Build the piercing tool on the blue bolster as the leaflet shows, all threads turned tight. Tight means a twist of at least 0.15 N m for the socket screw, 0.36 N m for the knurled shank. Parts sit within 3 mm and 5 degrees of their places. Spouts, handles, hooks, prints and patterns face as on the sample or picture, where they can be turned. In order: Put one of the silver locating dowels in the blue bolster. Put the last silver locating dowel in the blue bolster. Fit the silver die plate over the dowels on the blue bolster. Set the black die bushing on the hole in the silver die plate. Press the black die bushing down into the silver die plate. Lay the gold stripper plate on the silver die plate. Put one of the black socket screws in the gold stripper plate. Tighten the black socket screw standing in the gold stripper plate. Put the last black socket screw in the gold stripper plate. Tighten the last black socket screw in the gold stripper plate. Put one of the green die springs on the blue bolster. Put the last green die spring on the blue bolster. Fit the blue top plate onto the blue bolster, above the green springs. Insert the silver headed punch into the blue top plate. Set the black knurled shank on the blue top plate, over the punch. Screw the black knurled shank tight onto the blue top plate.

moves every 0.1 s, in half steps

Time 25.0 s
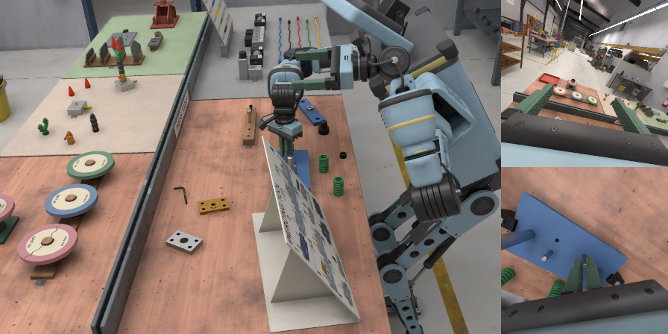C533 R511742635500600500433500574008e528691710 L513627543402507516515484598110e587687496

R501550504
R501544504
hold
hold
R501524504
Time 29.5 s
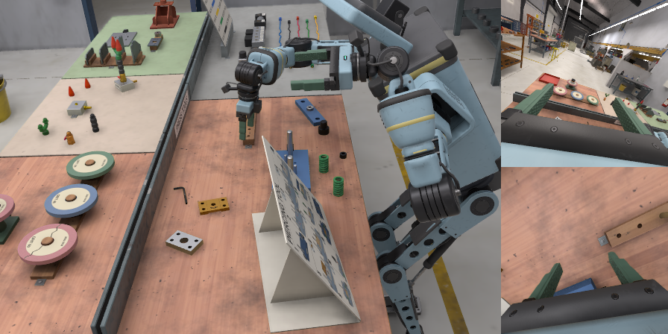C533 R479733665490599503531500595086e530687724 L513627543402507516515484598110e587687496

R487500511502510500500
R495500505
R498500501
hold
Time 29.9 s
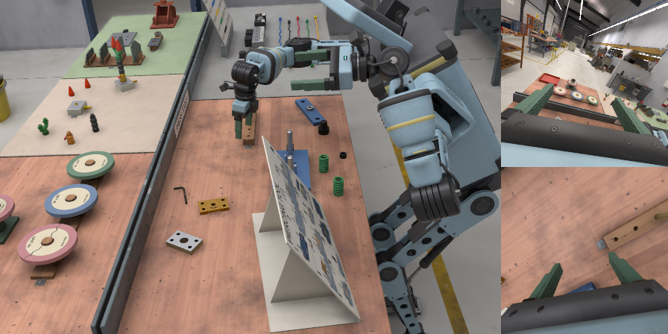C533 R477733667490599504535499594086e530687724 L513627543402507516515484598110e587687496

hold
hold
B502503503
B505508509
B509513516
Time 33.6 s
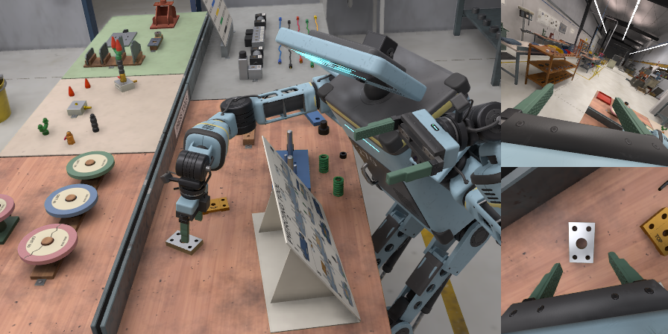C533 R440742547486599507534498594086e476690614 L539627447404507472471484594110e626687437

R465524510501534506500
R470522508500528503500
R479516506500520503500
R489508504500512503500
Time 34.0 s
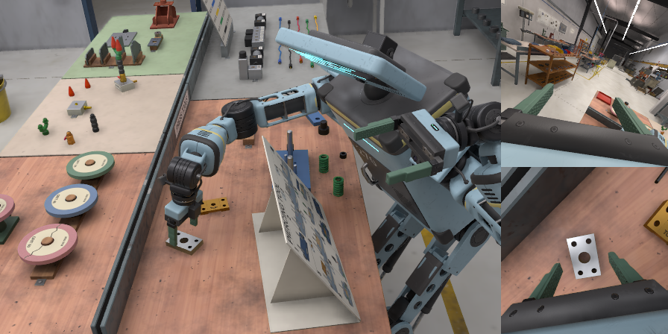C533 R434746548485598510551499586086e477692611 L539627447404507472471484594110e626687437

R495502503500506500500
R497500500
R500500500500500500500
hold
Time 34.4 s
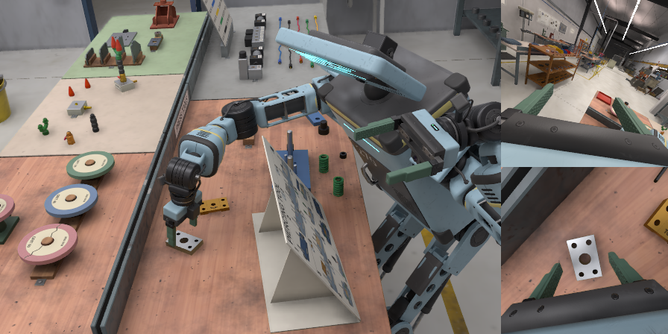C533 R434747548486598510553499585086e477692611 L539627447404507472471484594110e626687437

R500500500
R500502500500500500488
R500512500
R500522500500500500481
R500530500
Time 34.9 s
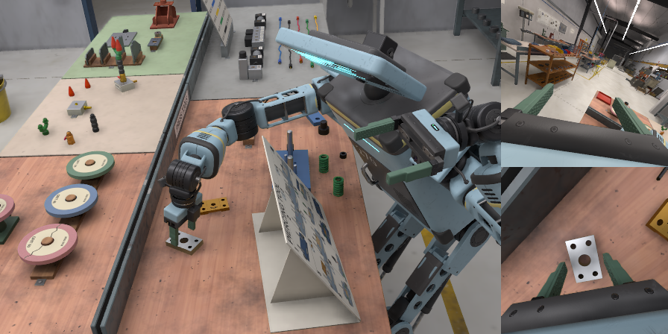C533 R434749549486598510553499585066e478693611 L539627447404507472471484594110e626687437

R498534499
R500528500
R500518500
hold
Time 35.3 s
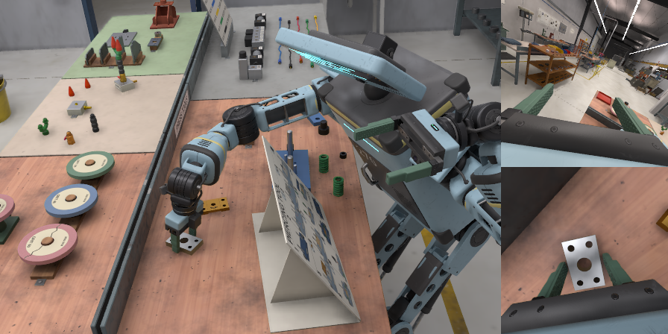C533 R434755548486598510553499585066e478696611 L539627447404507472471484594110e626687437

R500502500
R500500500500500500477
hold
hold
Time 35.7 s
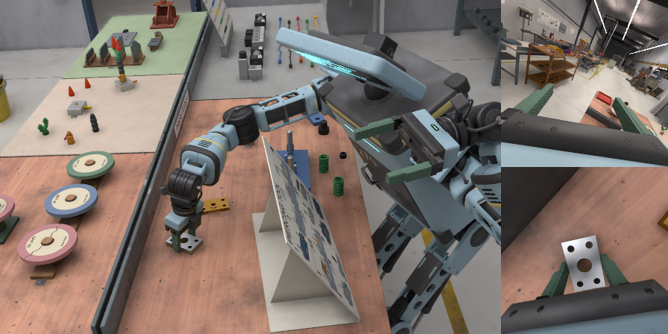C533 R434755548486598510553499585056e478696611 L539627447404507472471484594110e626687437

hold
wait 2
R500488500500502500500
R502476501500506500500
R506456502500516500500
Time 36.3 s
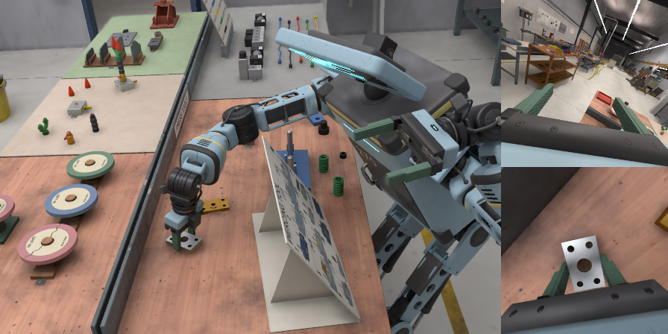C533 R434753549486598510555499584056e478695611 L539627446404508472471484594110e626687437

R515444507500524500500
R524434509500530500500
R527436512500532500500
R525442511500528500500
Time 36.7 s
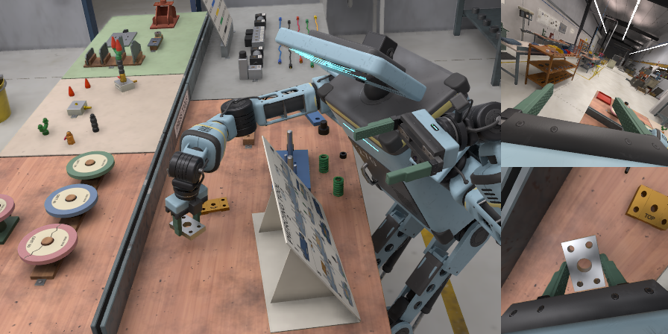C533 R438741550488598513571499570056e477690613 L539627447404507472471484594110e626687437

R521452509500524500500
R513466506500518500500
R507480504500510500500
R504490501
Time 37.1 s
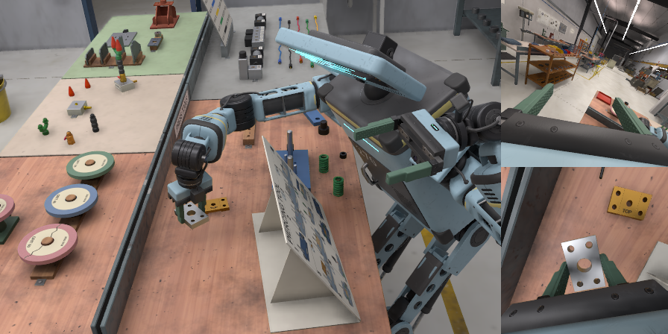C533 R441734552490598514580499560056e476687615 L539627447404507472471484594110e626687437

R503494500
hold
R500496500
B499500499
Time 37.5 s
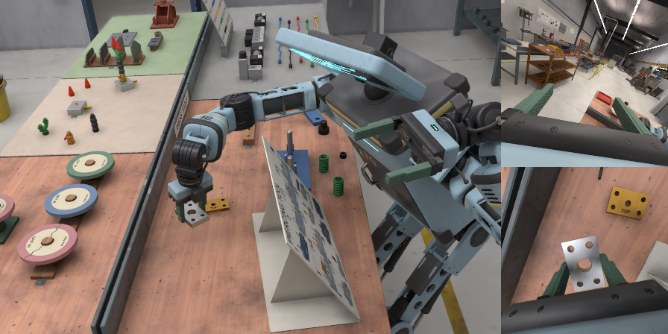C533 R441733552490598514580499560056e476687615 L539627447404507472471484594110e626687437

B493500492
B481502478
B467504462
B455506449
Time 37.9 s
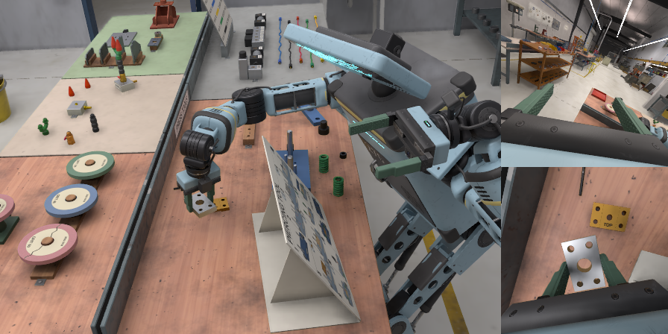C533 R449734568492598515585499553056e486687624 L537628454402508480479484596110e624687437

B446507439
B441508433
B439508430
B441508432
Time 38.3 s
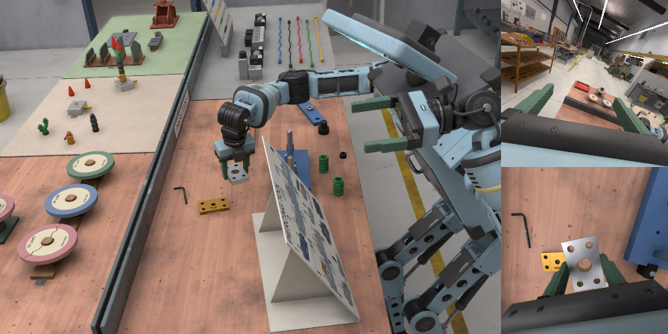C533 R475733604495598516594499535056e521687652 L538627476400508500499484599110e620687441

B446508438
B454507447
B466505460
B478502474
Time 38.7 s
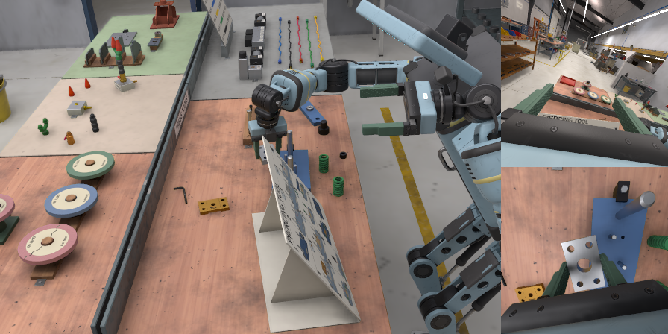C533 R498733626497598517598500521056e553687668 L542627489401507515513484598110e616687444

hold
hold
hold
hold
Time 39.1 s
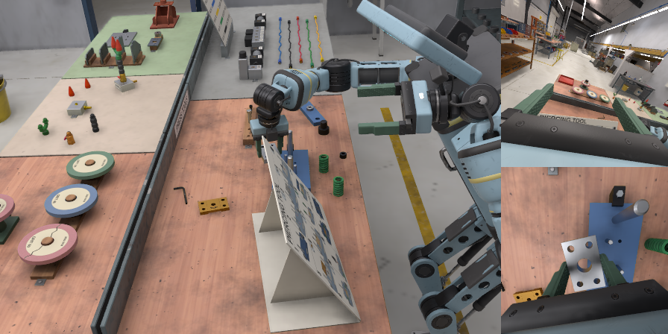C533 R498734627497598517598499520056e557687669 L541628490402508516514484598110e616687444

hold
hold
hold
hold
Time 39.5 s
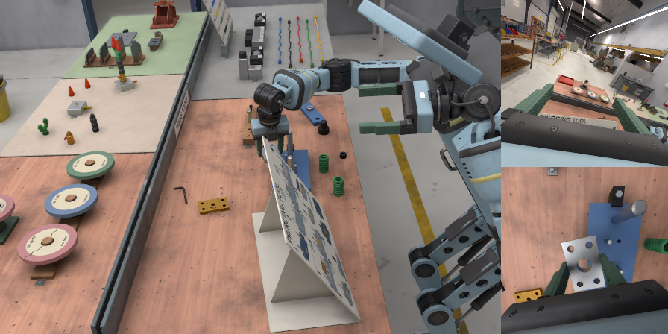C533 R498734627497598517598499520056e557687669 L541627490402508516514484598110e616687444

hold
hold
R513498499500504500500
R525502500500512500500e505496520
R543506501500520500500e509494531
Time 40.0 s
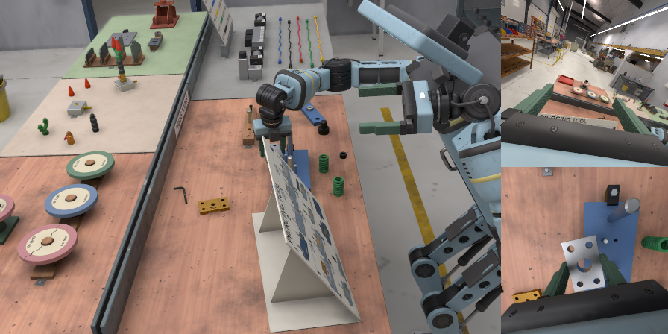C533 R501734627498598517599499516056e557687671 L541627490402508516514484598110e616687444

R555508502500524500500e509500535
R555510502500524500500e510500534
R547508502500520498500e508490527
R531502500500514498500e506488518
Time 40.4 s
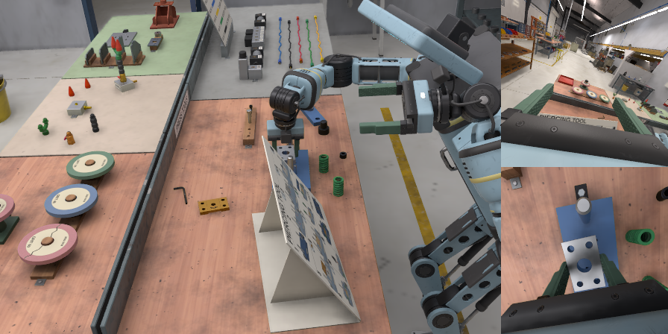C533 R512737628501598517600500499056e559686678 L541627490402507516514484598110e616687444

R521502499500508500500e502496509
hold
hold
hold
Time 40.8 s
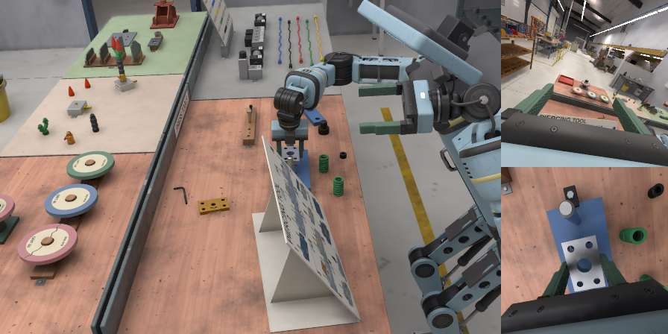C533 R515737628501598517600500495056e560686680 L541627490402507516514484598110e616687444

R500504500
R500512500
R500516500
R500516500
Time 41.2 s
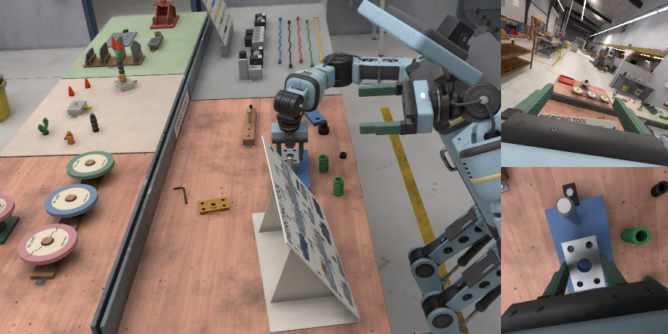C533 R515740628501598517600500495056e560687680 L541627490402507516514484598110e616687444

R502518500
R502520500
R502524500
R500524500
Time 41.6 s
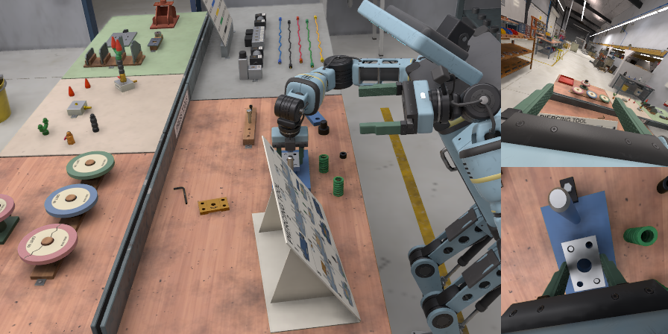C533 R515744628501598518600500495056e560689680 L541627490402507516514484598110e616687444

R500522500500502498500
R502518500
hold
hold
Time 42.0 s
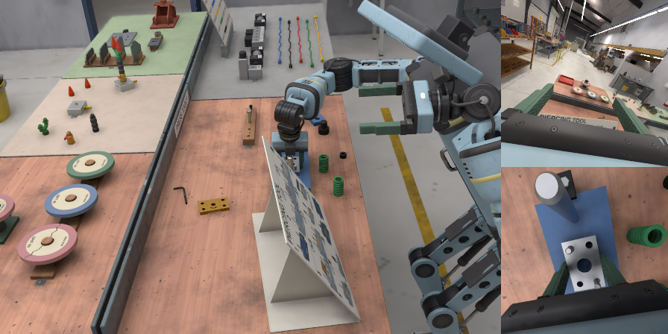C533 R515747628501598518600500495056e560691679 L541627490402508516514484598110e616687444

R500500500
hold
R500496500500500500500
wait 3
R500500500500500500512
hold
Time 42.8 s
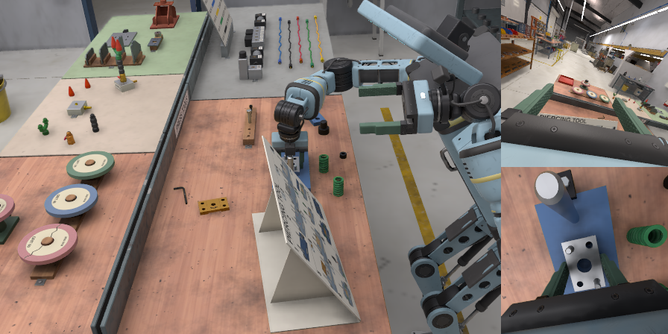C533 R515747628501598518600500495065e560691679 L541627490401507516514484598110e616687444

R500502500
hold
hold
hold
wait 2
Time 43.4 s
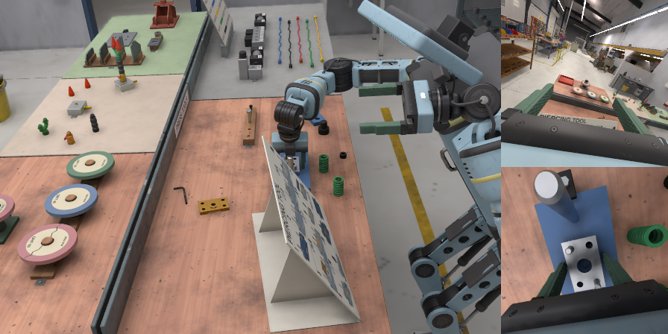C533 R515748628501598518600499495068e560691679 L541627490402507516514484598110e616687444

R500476500
R500452500
R502434500498498500500
R509432504496494501486
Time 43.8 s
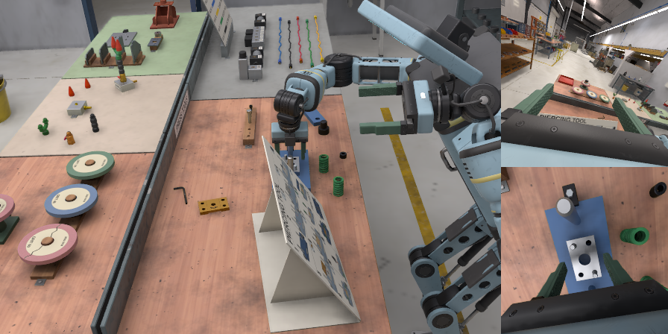C533 R515737628501599517600500496067e560687680 L541627490402507516514484598110e616687444

R527450515490490506500
R551478528487488511500
R569496536485488519500
R580504543484486523500
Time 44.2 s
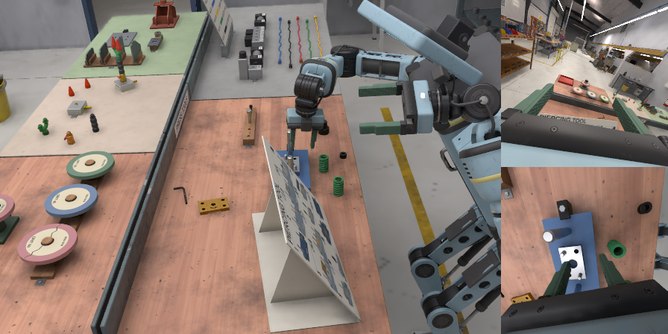C533 R527732634489599507599511505054e567686695 L541627490402507516514484598110e616687444

R586506545488486515500
R589506548495488503500
R587506545501492488500e550494554
R586508543504492476500
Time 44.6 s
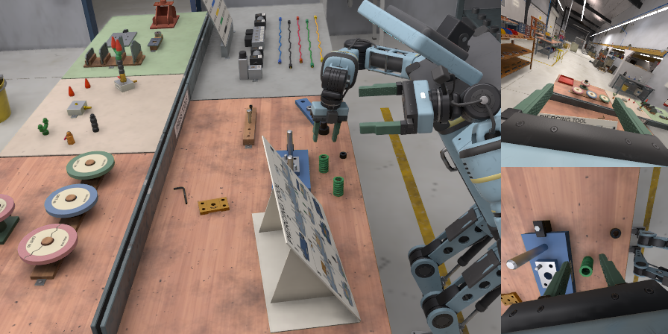C533 R546733644489599503599511512054e580687712 L541627490402507516514484598110e616687444

R582512542502490476500
R578520541499490481500
R555542529497490489500
R528558513497492495500
